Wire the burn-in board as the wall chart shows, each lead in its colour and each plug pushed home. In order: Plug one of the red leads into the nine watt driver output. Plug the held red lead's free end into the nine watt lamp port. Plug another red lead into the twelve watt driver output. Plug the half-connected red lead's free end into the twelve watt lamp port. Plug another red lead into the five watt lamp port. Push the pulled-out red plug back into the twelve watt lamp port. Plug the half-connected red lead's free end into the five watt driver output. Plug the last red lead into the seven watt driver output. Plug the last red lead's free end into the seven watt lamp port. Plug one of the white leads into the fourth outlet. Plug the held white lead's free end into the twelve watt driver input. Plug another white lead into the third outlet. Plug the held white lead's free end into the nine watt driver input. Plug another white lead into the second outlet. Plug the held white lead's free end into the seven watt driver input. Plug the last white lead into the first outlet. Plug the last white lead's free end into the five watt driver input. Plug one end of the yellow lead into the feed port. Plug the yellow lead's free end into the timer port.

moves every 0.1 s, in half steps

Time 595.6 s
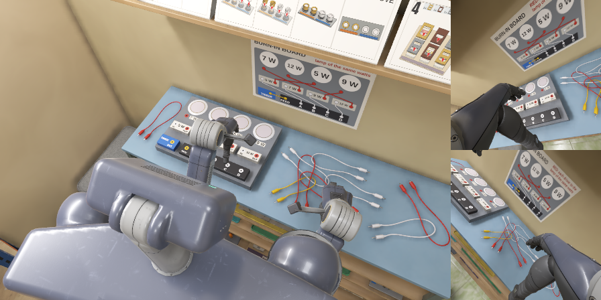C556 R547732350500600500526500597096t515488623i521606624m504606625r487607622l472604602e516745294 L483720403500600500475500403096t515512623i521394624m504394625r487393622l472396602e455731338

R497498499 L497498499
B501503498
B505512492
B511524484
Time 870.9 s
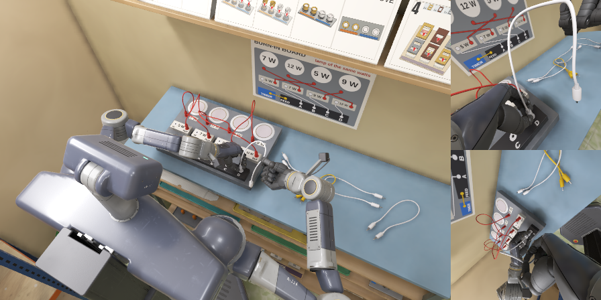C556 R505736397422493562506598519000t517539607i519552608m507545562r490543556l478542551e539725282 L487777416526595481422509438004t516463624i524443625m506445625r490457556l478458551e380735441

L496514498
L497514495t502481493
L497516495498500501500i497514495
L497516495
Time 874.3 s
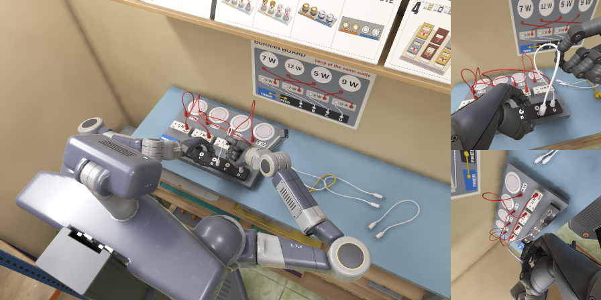C556 R477729415422493562506598519000t517539607i519552608m507545562r490543556l478542551e549708308 L460760416547586482464500407026t515473624i524432626m506433625r490460566l479461559e360738436

R484496508
R492498502
hold
hold
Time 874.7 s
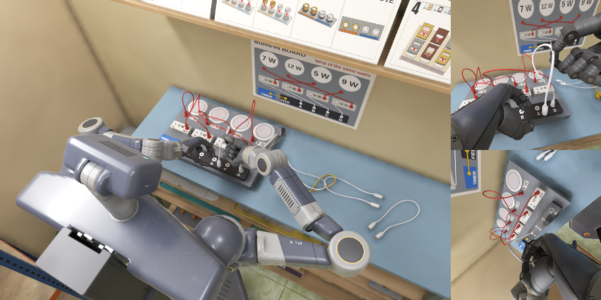C556 R476729416422493562506598519000t517539607i519552608m507545562r490543556l478542551e550706311 L460760416547586482464500407026t515473624i524432626m506433625r490460566l479461559e360738436

hold
hold
R501500497
hold
hold
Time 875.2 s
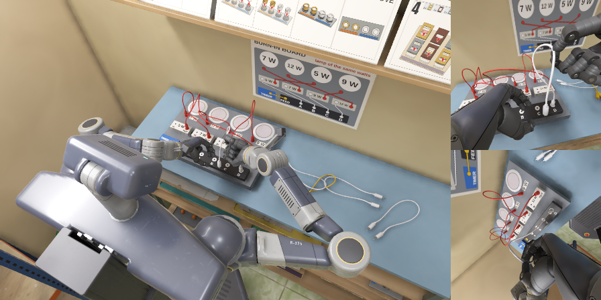C556 R476729416422493562506598519000t517539607i519552608m507545562r490543556l478542551e550707310 L460760416547587482464500407026t515473624i524432626m506433625r490460566l479461559e360738436

hold
L506494494496500505500t500498500i499502500m500502500
L512488488491500508500t500494499i499504499m500504499r500500498l500500499
L515488486492500507500t500499500i500502500m500501500r500500501l500501500
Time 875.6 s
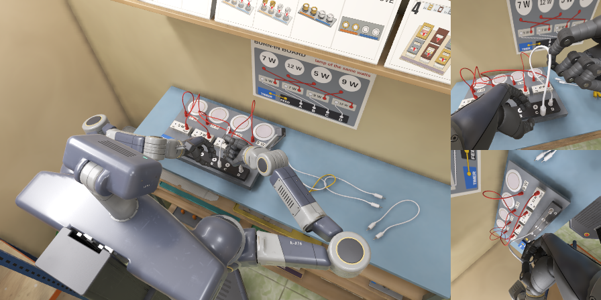C556 R476729416422493562506598519000t517539607i519552608m507545562r490543556l478542551e550707310 L461759415544587479464496407022t515471624i523434625m506434625r490460565l479461559e364737438

L513492487493500504500t500502501i500499500r500500501l500500501
L507494491t500503501
Li500499500m500499500
hold
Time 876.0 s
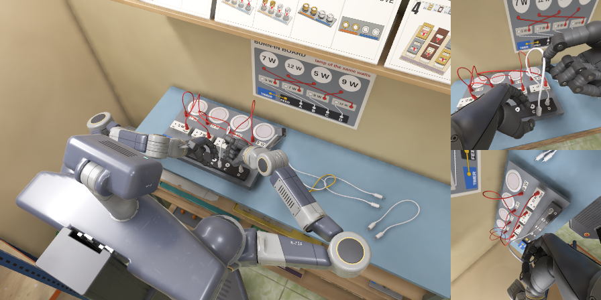C556 R476729416422493562506598519000t517539607i519552608m507545562r490543556l478542551e550707310 L463757413542587476464492407024t515472624i523434625m506434625r490460566l478461560e369736439

L499500498
Lt500499500
L503500498498500504500t500495499i500502500m500502500r500500499l500500499
L508500498496500505500t500498500r501500500
L517500494t500496499m500502499r500500499
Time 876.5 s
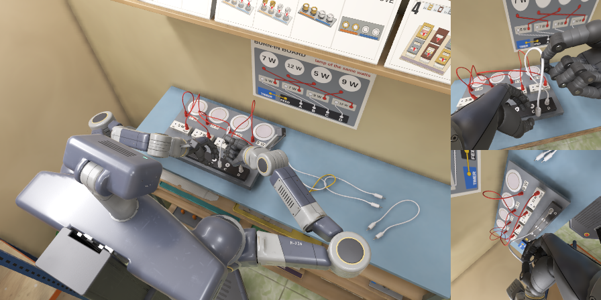C556 R476729416422493562506598519000t517539607i519552608m507545562r490543556l478542551e550707310 L464758413541588475464490407019t515469624i524435625m506435625r490460566l478461559e371735440

L524502490t500501500m500501500r500500501l501500500
L523500488
L515500491
L507500496
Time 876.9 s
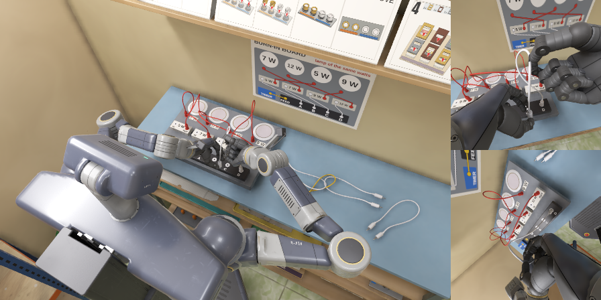C556 R476729416422493562506598519000t517539607i519552608m507545562r490543556l478542551e550707310 L469758411540588475464489407019t515470624i524436625m506436625r490460566l479461559e377735441

hold
hold
Lt500497500i500504500m500504500
Lt500496500i500505500m500505500
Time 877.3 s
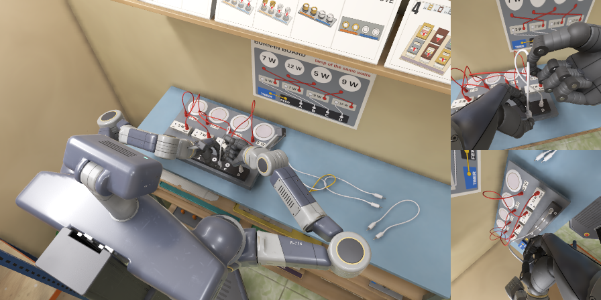C556 R476729416422493562506598519000t517539607i519552608m507545562r490543556l478542551e550707310 L469758411540588475464490407018t515470624i524436625m506437625r490460567l479461559e378735441

Li500505500m500505500
Lt500497500i500505500m500505500
Lt500497500i500505500m500505500
Lt500497500i500505500m500505500
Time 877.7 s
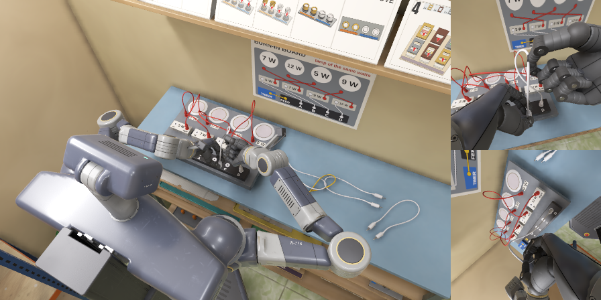C556 R476729416422493562506598519000t517539607i519552608m507545562r490543556l478542551e550707310 L469758411540588475464490407008t515466624i524442626m506443626r490460567l479461559e378735441

Lt500501500i500501500m500501500
Lt500495499i499502499m500502499r500500499
Lt501489497i499504498m499504498r500500497l500500498
Lt501486496i499506498m499505497
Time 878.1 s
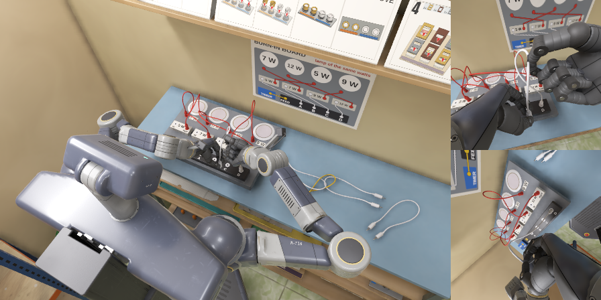C556 R476729416422493562506598519000t517539607i519552608m507545562r490543556l478542551e550707310 L469758411540588475464490407006t515465624i524444626m506444626r490460565l479461558e378735441

Li499506498r500500497l501500497
Lt501487496i498508498m500507497r500500497
Li498508497r500500497l501500498
Lr500500497l500500498
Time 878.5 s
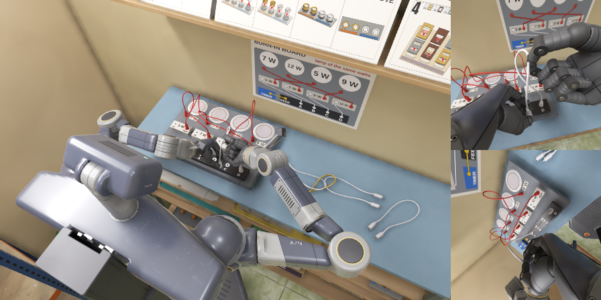C556 R476729416422493562506598519000t517539607i519552608m507545562r490543556l478542551e550707310 L469758411540588475464490407005t515464624i524444626m506445626r490460561l479460555e378735441

Lr500500497l500500498
hold
Rt500500499i500501499m500499503r500500502l500500501 Lr500499497l500499498
Rt499486502i498516502m500498507r500499504l501498503
Rt498475502i496524502m500499509r500499506l501498507
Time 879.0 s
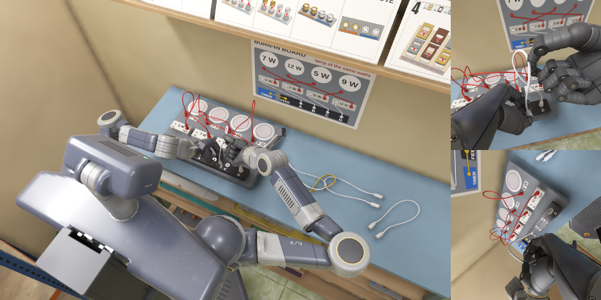C556 R476729416422493562506598519000t517537607i519556608m507544566r490542558l478541552e550707310 L469758411540588475464490407005t515464624i524444626m506445626r490460558l479460553e378735441

Ri497524502m500500505r500499504 Lr499499499l500499499
Rm499500505
Rt500495500r500500502l500500502
Rm500500503 Lr500499499l500499499
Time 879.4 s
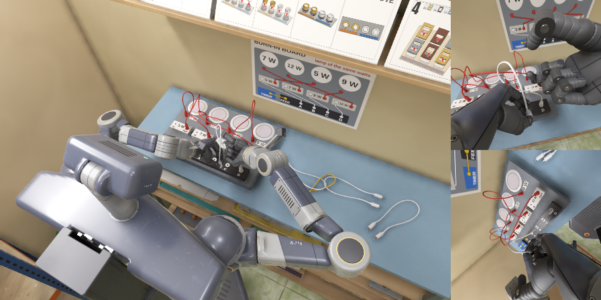C556 R476729416422493562506598519032t515514609i516579610m506543573r490541563l479539558e550707310 L469758411540588475464490407005t515464624i524444626m506445626r490459557l478459552e378735441

Rr500500502
R501500497r500500502
R506500494
R522506482r500499501
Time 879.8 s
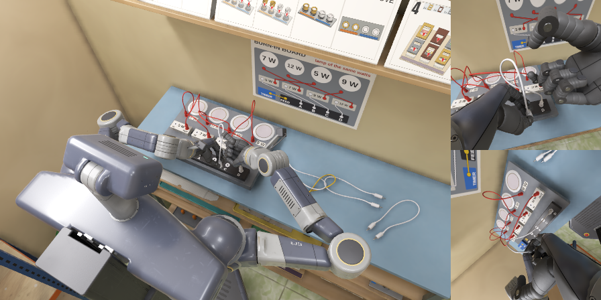C556 R477729416422493563506598519033t515513609i516580610m506544574r490541565l479539559e550707309 L469758411540588475464490407005t515464624i524444626m506445626r490458556l478458551e378735441

R540512466r500499501
R557514452e482542424
R562516448 Le499492503
R551512460
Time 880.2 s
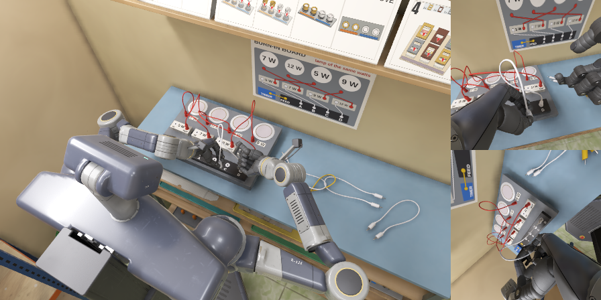C556 R489733406422493563506598519033t515513609i516580610m506544574r490540566l479539559e546716294 L469758411540588475464490407005t515464624i524444626m506445626r490458556l478458551e378735441

R533508473
R516504488
hold
R497500499
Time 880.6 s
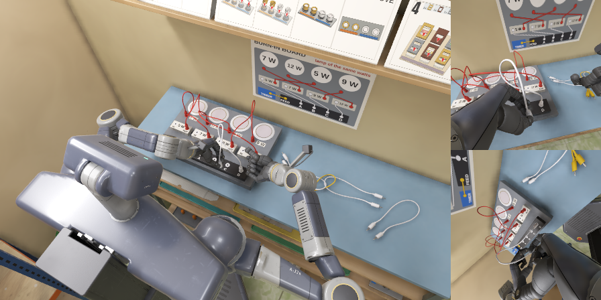C556 R494734403422493562506598519033t515513609i516580610m506544574r490540566l479539559e543720289 L469758411540588475464490407005t515464624i524444626m506445626r490458556l478458551e378734441

hold
hold
hold
R502498496504498495500
R509498495510496489500t501504497i501496497 L499500498
